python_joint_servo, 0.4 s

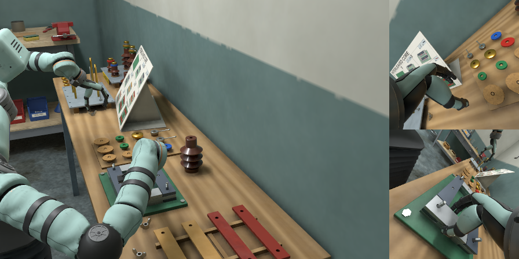R joints 64 64 -36 114 124 -84 -8, 478 -134 844, 2 3 -100, 1 100 3, 42, tips 12 11 105, 18 65 105, 4 66 106. L joints 121 118 -92 136 -127 83 -141, 453 364 951, 0 0 -100, -97 -25 0, 53, tips 13 -7 104, 17 -72 105, 3 -72 105. Torso joints 123. Base. Camera 250 -1147 1493, 34 85 -40, 93 -37 -2
right.servo_j([1.117, 1.110, -0.632, 1.996, 2.162, -1.470, -0.146])
right.gripper.move(0.042)
right.move_thumb(0.012, 0.011, 0.105)
right.move_index(0.018, 0.065, 0.105)
right.move_middle(0.004, 0.066, 0.106)
left.servo_j([2.105, 2.058, -1.598, 2.375, -2.214, 1.449, -2.466])
left.gripper.move(0.053)
left.move_thumb(0.013, -0.007, 0.104)
left.move_index(0.017, -0.072, 0.105)
left.move_middle(0.003, -0.072, 0.105)
torso.move(0.123)
base.move(0.000, 0.000, 0.000)

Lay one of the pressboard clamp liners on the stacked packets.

right.servo_j([1.119, 1.113, -0.633, 2.001, 2.159, -1.466, -0.134])
right.gripper.move(0.049)
right.move_thumb(0.012, 0.007, 0.105)
right.move_index(0.018, 0.071, 0.105)
right.move_middle(0.004, 0.071, 0.106)
left.move_thumb(0.013, -0.006, 0.104)
